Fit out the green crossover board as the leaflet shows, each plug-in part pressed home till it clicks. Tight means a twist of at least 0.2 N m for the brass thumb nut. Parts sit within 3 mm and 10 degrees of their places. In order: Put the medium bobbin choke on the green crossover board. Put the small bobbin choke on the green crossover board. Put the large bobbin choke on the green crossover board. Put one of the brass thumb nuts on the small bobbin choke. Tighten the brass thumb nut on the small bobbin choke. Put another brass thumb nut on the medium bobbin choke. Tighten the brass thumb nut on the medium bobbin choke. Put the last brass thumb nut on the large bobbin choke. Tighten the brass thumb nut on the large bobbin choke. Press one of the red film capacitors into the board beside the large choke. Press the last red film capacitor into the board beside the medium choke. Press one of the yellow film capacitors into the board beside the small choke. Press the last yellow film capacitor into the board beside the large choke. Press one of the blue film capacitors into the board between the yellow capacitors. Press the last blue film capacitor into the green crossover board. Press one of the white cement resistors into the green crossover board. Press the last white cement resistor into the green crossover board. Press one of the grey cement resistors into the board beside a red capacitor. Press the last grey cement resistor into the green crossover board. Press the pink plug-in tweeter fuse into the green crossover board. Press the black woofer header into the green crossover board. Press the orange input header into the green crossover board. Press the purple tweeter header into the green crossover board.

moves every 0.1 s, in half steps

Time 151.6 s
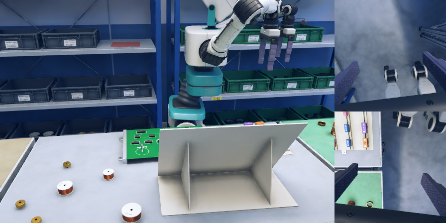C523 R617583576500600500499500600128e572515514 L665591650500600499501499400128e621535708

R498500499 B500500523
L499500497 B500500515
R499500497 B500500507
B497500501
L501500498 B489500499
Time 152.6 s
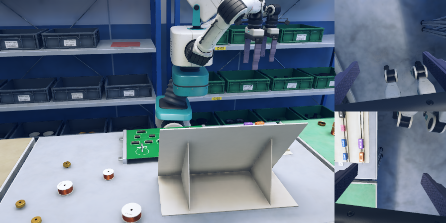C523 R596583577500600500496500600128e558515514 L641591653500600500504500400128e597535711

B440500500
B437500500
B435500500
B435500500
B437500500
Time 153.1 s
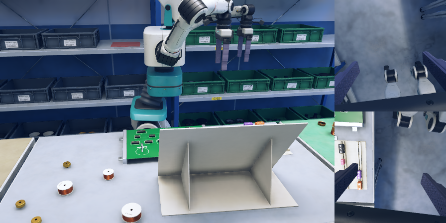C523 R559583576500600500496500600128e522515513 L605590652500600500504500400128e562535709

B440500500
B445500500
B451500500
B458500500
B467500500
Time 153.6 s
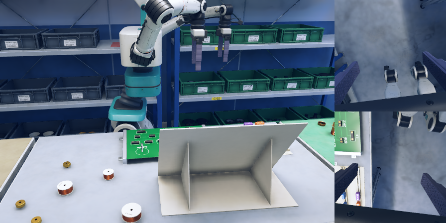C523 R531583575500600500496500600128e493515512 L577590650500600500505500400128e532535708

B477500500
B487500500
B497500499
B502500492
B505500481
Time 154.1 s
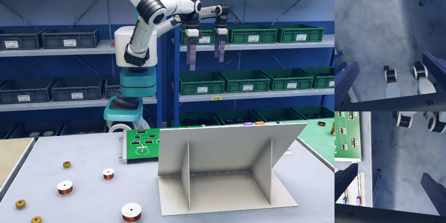C523 R527583573500600500497500600128e486515511 L574591648500600500503500400128e527535707

B506500470
L499498497 B508500460
B510499451
L501500498 B512499443
R499500497 B513499436
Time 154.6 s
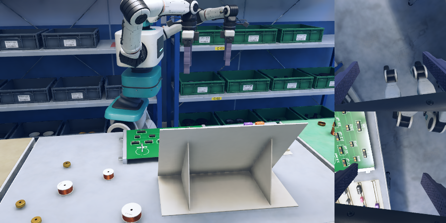C523 R523583561500600500513500599128e471515506 L581590628500600500487500401128e544535692

L501500498 B514499431
B515499427
B516499425
B517499424
B516499424
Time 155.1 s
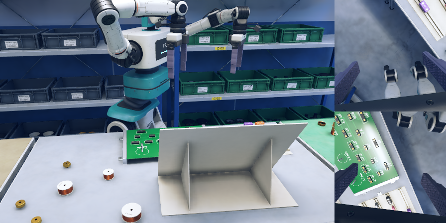C523 R509583540500600500543500590128e445515503 L585590585500600500457500410128e568535661

B515499426
L498500499 B515499431
B514499437
B512499443
B510500451
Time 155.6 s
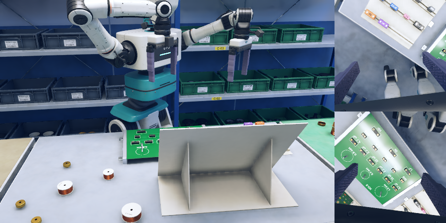C523 R495583528500600500563500578128e422515508 L579591554500600500437500422128e582535628

L499498502 B508500460
B507500470
R502500501 L501500503 B504500480
B502500491
L501500503
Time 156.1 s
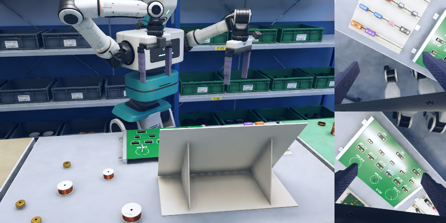C523 R488583524500600500571500571128e414515511 L574590541500600500430500429128e585535615

hold
hold
R500500500
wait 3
R500498496
R498496488499504497500
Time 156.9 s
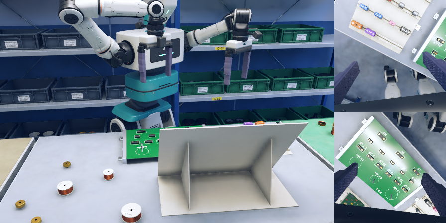C523 R488583523500600500571500571128e414515511 L575591542500600500430500429128e585535615

R500494478497508497500e487500506
R497490469498510495500e484500509
R497486460496512494500e477502508
R491484451495514491500e472504510
R488482444495518491500e467506513
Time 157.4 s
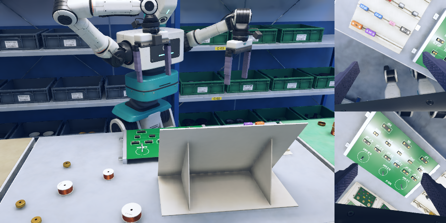C523 R487579512506600496579497562128e408516513 L575591542500600500430500429128e585535615

R483480435495520491500e467510513
R478480427496522490500e463512513
R469480421494524487500e457516515
R460480417494526487500e457520515
R452482414496528490500e457522515
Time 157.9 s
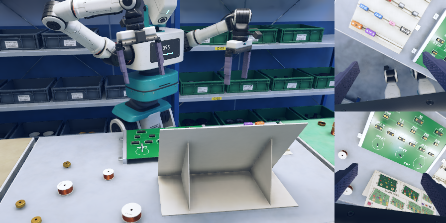C523 R478574491516598490590489542128e397521516 L575591542500600500430500429128e585535615

R445488411496530488500e457526515
R436494412496530488500e455532515
R427502413498528488500e459538512
R423512418500528489500e462540509
R420522421501528492500e465542508
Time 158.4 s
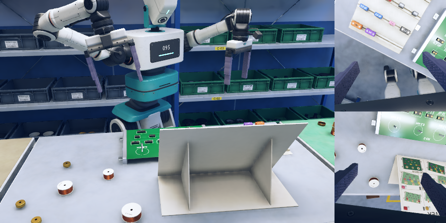C523 R461574469525596485596478519128e385531520 L575591542500600500430500429128e585535615

R417532426503528493500e471544503
R420544431505526493500e474550500
R423556439506522496500e480550496
R429564446507520498500e483552495
R435570453509518499500e489550489
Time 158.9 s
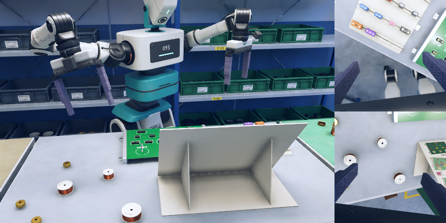C523 R438589450528595485595471494128e378546519 L575590542500600500430500429128e585535615

R443576460510516502500e494550487
R451578466509514504500e500548485
R458578470509510506500e506544481
R465576473510508508500e510540480
R472572478510506508500e513534477
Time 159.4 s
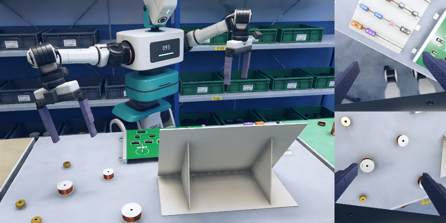C523 R426610441523597492595476481128e378558514 L575591542500600500430500429128e585535615

R475568481507504509500e513530479
R479560483506502511500e515526478
R483554484506500511500e518520477
R484546485504500512500e517514479
R484540485504500512500e518512481
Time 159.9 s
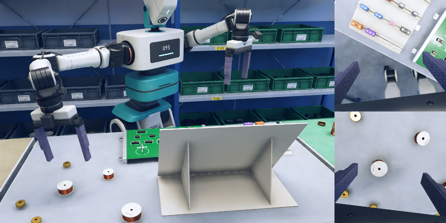C523 R420626437513599498597486479128e383565509 L575591542500600500430500429128e585535615

R486532486502500512500
R487526489502498512500
R487520489502498512500
R489516489501500509500
R490512492501500509500
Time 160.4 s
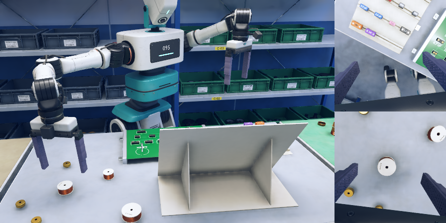C523 R417632434504600500598496480128e388567504 L575591542500600500430500429128e585535615

R490506494499498508500e509498493
R494504493500498504500e504498495
R495504496e503500497
R499502497499500502500e500500500
Re497500501
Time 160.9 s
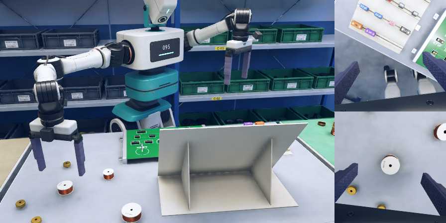C523 R416633432500600500598500481128e389567503 L575591542500600500430500429128e585535615

hold
hold
hold
R500496500500500500460 L505504519500494500500
R499496502500500500460 L511508543500488500500
R499518502500500500460 L518512568500482500500
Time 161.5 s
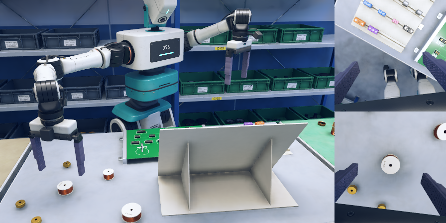C523 R416632433500600500598500481128e389567503 L576591546500600500433500426128e587535620

R500544500 L525516583500476500500
R500550500500500500460 L526518592502474501500
R500540500500500500468 L526518597502474501500
R500522500 L526518597502472501500e517512597
L526518597501472503500e510514599
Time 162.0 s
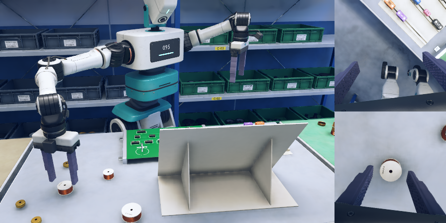C523 R416643433500600500598500481068e390568503 L583596571500600499453500412128e595538645

L525518598502474501500e505522597
L527520599502474501500e498528596
L528520597502472501500e493530594
L527518595502472501500
L526518597502472501500
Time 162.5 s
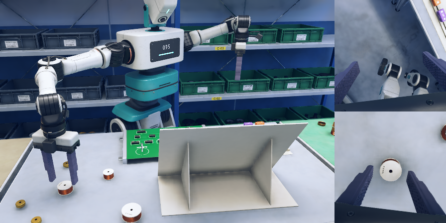C523 R416642433500600500598500481068e390568503 L591602598500600499478499402128e594547673

L526520597502472501500
L527524595502474501500
L525534588503474499500
L519552570503474499500
L512566550502476501500
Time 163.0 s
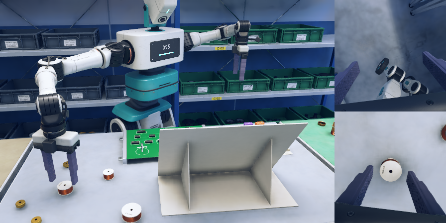C523 R416643433500600500598500481068e390568503 L598611623500600499505499400128e585561695

L509558527502482501500
L503542510503488499500
L499522502
L500506500
hold
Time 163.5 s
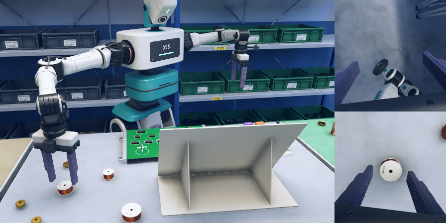C523 R416643433500600500598500481068e390568503 L598621627500600500514500401128e582564699

hold
R500518500
R502534501
R502538501
R502534501
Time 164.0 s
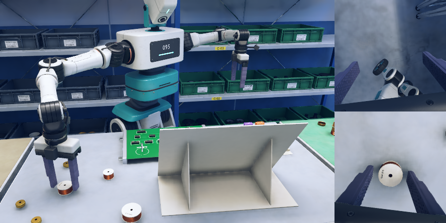C523 R416649433500600500598500481068e390569502 L599621626500600500514500401128e582564699

R500520500
R500506500
hold
R500500500500500500460
R500500500500500500460
R500500500500500500460
hold
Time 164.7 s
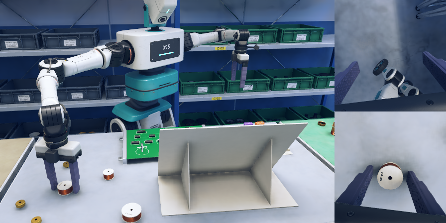C523 R416651433500600500598500481062e391570502 L599621626500600500514500401128e582564699

R500500500500500500460
R500500500500500500490
R500500500500500500490
R500500500500500500490
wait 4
R500478500
R505456504
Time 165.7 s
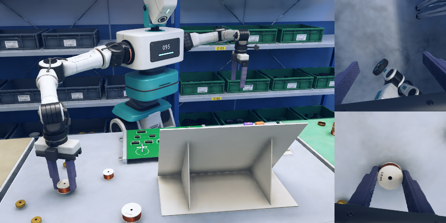C523 R416649433500600500598500481047e390569502 L598621626500600500514500401128e582564699

R520440519
R540436535
R555454550
R570476562
R576490569
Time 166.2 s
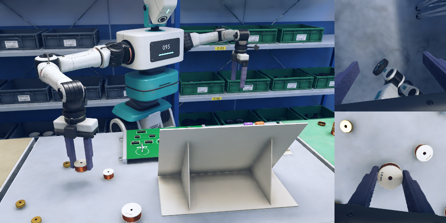C523 R430636445499600499598500481047e386566506 L598621626500600500514500401128e583564699

R576494569
R576494569
R578494570
R578494570
R578494570
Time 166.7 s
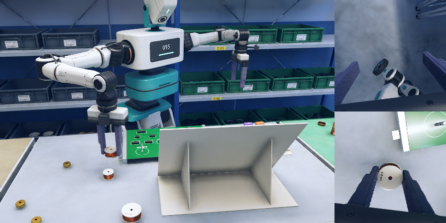C523 R452635465500600500598500481047e387567505 L599621626500600500514500401128e583564699

R576494569
R575494566
R574492564
R566492561e541514473
R551496546e534508479
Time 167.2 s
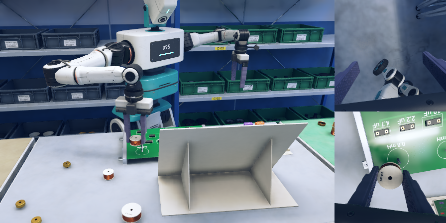C523 R471633482500600500598500481047e397571498 L599621626500600501514500401128e583564699

R535496531e523502485
R517498516e511502494
hold
hold
hold
